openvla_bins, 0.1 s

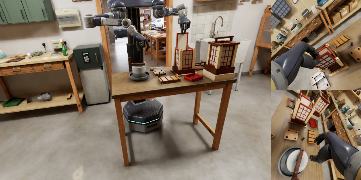R 59 -336 1245, 7 90 43, 96 6 -29, 50, tips 15 14 124, 24 79 125, 6 80 126, -10 40 66, -21 40 59. L 418 -505 1328, 5 93 37, -11 -36 93, 1, tips 16 -37 124, 24 -53 125, 7 -52 125, -10 -43 56, -22 -42 51. Base. Camera 1303, -8 -90 -43

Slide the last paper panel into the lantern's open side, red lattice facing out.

128 128 128 128 128 128 134 128 128 128 128 128 128 128 128 128 128 128 128 128 128 128 129 141 134 128 128 128 0 128 128 128 128 128 128 128 128 128 128 128 128 128 128 128 128 128 128
